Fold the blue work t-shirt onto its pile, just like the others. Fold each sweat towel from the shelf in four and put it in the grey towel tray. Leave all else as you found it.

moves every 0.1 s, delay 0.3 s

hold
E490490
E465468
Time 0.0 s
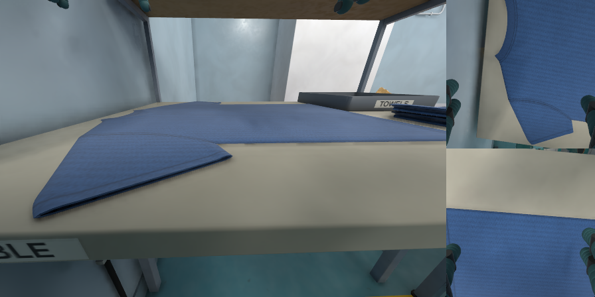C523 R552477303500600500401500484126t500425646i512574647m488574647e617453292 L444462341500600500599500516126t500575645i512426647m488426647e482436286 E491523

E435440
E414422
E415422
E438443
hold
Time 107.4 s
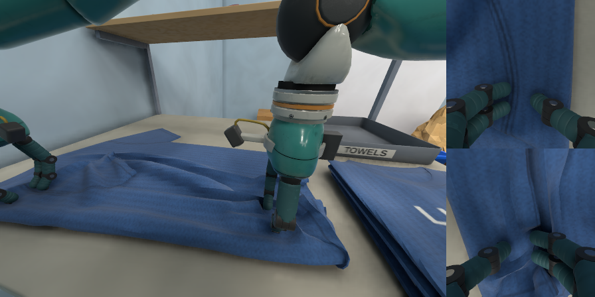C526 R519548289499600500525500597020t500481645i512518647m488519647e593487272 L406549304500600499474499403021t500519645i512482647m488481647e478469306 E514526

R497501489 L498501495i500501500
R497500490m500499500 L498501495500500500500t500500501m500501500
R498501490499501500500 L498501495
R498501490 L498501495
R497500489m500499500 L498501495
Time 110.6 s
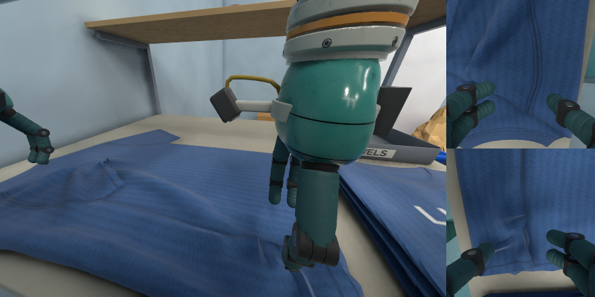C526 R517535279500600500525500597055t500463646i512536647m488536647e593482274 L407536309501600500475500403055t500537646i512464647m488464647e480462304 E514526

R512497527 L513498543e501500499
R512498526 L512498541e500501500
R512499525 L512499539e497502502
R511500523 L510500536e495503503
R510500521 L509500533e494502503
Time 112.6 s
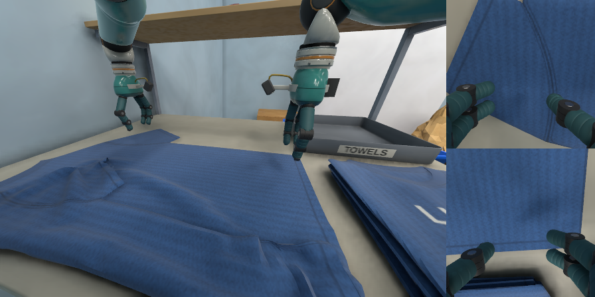C526 R538535324501600499525501597056t500463646i512536647m488536647e594478274 L428538376501600500475500403056t500537646i512464647m488464647e463468312 E514526

hold
hold
B505500500
B516500500
B526500500
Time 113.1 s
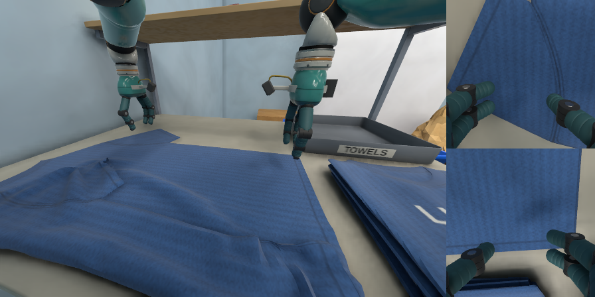C526 R538535325501600499525500597056t500463646i512536647m488536647e594478274 L428538377500600500475500403056t500537646i512464647m488464647e462469312 E514526

R502503504 L501503503500500500500 B526500500
R501502502 B516500500
hold
R498496495501500500500
hold
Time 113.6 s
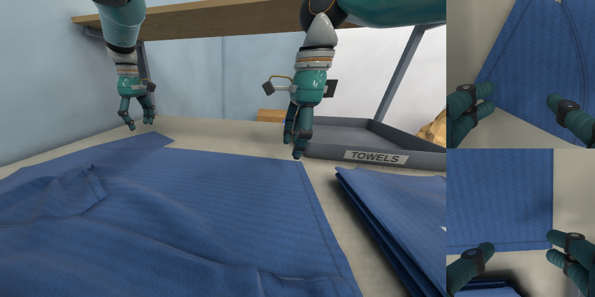C526 R541540328500600499525501597056t500463646i512536647m488536647e596481276 L431542380500600500475500403056t500537646i512464647m488464647e465472314 E514526

L500501502
hold
hold
hold
R500505500 L500504501
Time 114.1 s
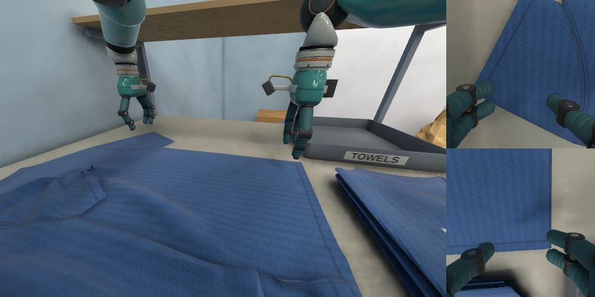C526 R540539327500600500525500597056t500463646i512536647m488536647e596481275 L430542379500600500475500403056t500537646i512464647m488464647e464472313 E514526

R501511500 L500509503
R501515499 L499512504
R501515499 L499512504
R501515500 L499512505
R501515500 L499513505
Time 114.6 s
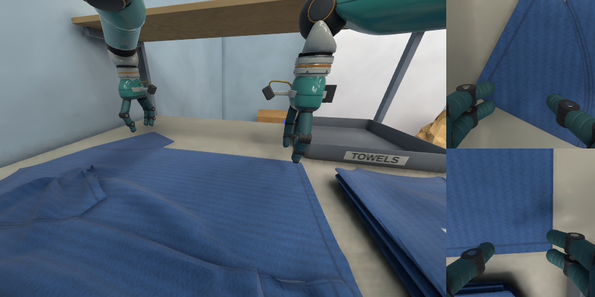C526 R541544326501600500525500597056t500463646i512536647m488536647e596483275 L430545380500600500475500403056t500537646i512464647m488464647e463474314 E514526

R501514500 L499512504
R501512500 L499510503
R501507499
hold
R501500500501501500500
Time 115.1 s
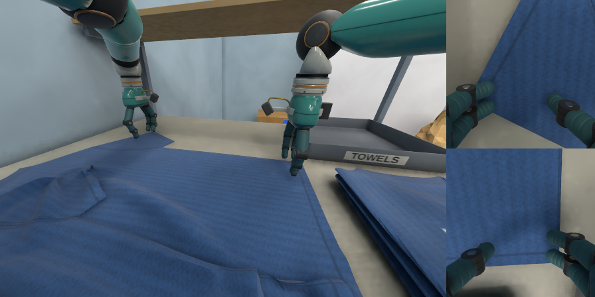C526 R541550326500600500525500597056t500463646i512536647m488536647e595487274 L429551382500600500475500403056t500537646i512464647m488464647e458478314 E514526

hold
R500500500500500500500
L500501500
R500501500 L500502500
R500503500 L500503500
R500504500 L500503500
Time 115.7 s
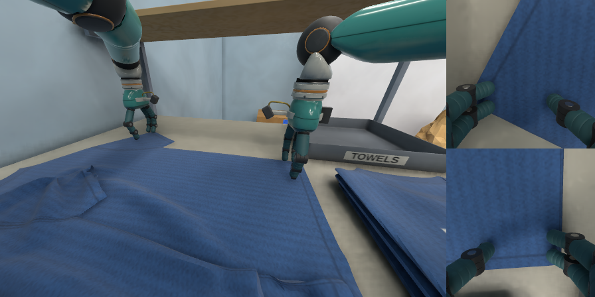C526 R541551326500600500526500597056t500463646i512536647m488536647e596488274 L429551382500600500475500403056t500537646i512464647m488464647e458479314 E514526

R500503500 L500504500
R500503500 L500504500
R500503500 L500504500
R500504500 L500504500
L500504500
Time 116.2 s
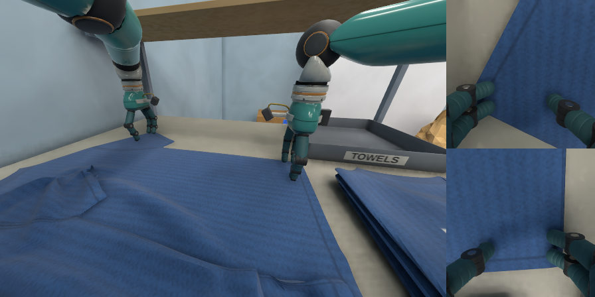C526 R541552326500600500526500597056t500463646i512536647m488536647e596488274 L429553382500600500475500403056t500537646i512464647m488464647e458480314 E514526

Ri500501500m500501500
hold
Lt500501500
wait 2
Rm500501501
hold
Rt500501500
Li500499500
hold
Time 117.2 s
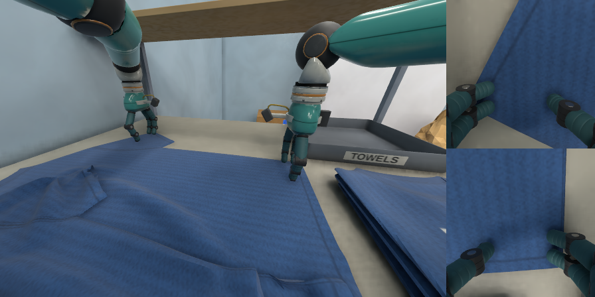C526 R541552326500600501526499597056t500463645i512536646m488536647e595489274 L429553382500600501475501403056t500537645i512464646m488464647e457480315 E514526

Ri500501500
Rt500502500i500499500m500499500 Lt500499500i500501500m500501500
R500503499t500504500i500497500m500497500 Lt500496500i500503500m500503500
R499503498t500510498i500492499m500492499 L500504498t500490499i500507499m500508499
R499503498t500516497i500488498m500487498 L499504497t500484497i500512498m500512498
R500503497t500516497i500488498m500487498 L500503497t500484497i500512498m500513498
R500503496t500513497i500489498m500488498 L500503498t500486497i500512498m500511498
R499503497t500510498i500490499m500490499 L500502498t500490498i500510499m500510499
R499502497t500507499i500492499m500492499 L499502497t500492498i500508499m500508499
R499502497i500494500m500494500 L499503497t500495500i500506500m500506500
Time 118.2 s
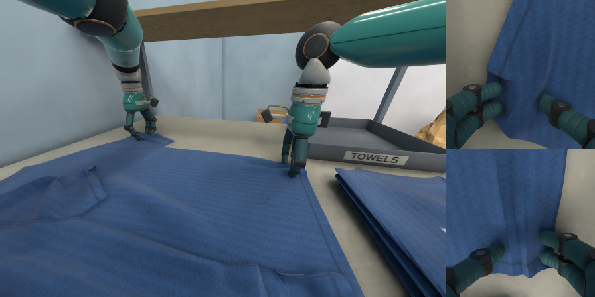C526 R541553325501600501526499597028t500479643i512524645m488524645e596489274 L429553381500600500475500403029t500522643i512475644m488476645e459480314 E514526

R500503497t500503500i500495500m500495500 L499503497t500496500i500505500m500505500
R499503497t500502501 L499503497i500503501
R499503497t500503500i500496500m500496500 L500503497t500497500i500504500m500504500
R499504497t500503500 L500504497
R499504497t500506498i500494499m500494499 L499504496t500495499i500505499m500505499
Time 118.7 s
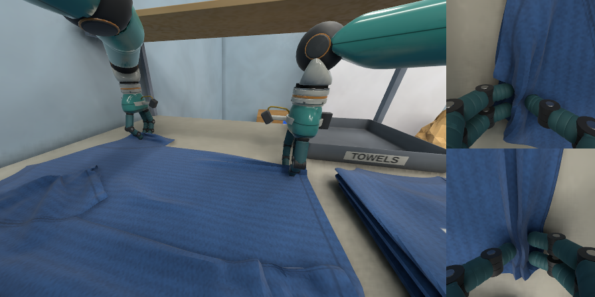C526 R541553324500600501526499597010t500487641i512514644m488514644e597489273 L429554380500600501475501403009t500512641i512486643m488486644e460480314 E514526

R499504496t500506498i500494499m500494499 L499504496t500495499i500505499m500505499
R499504496t500506498i500494499m500494499 L499504497t500495499i500505500m500505500
R499504496t500506498i500494499m500494499 L499504497t500495499i500505500m500505500
R499504496t500507498m500494499 L499504496i500505499m500505499
R499504496i500494498m500493498 L499504496t500494498i500506499m500506499
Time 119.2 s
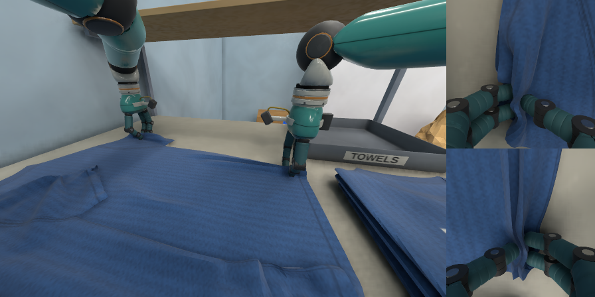C526 R540553322500600501526499597004t500490642i512511644m488512644e597489273 L428554378500600501475501403000t500507641i512490643m488491643e462480313 E514526

R499504496i500493498 L499505497m500506498
R499504496t500508497 L499504497t500493497
R500503497m500492498 L499504497i500506498m500507498
hold
R500504499i500492498
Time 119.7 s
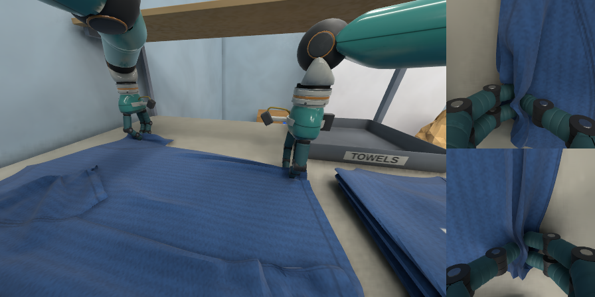C526 R540553321500600501526499597003t500491642i512511644m488511644e598490273 L428554377500600501475501403000t500507642i512491644m488491644e463480313 E514526

hold
hold
Rt500509496i500492497m500492497
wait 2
R500503499 L500501498499500499500
R500502499 L499497498
R500501499499500499500 L499493498499500498500i500507498
R500500498 L499490498499500498500t500492497
R499499499499500499500 L499488498499500497500
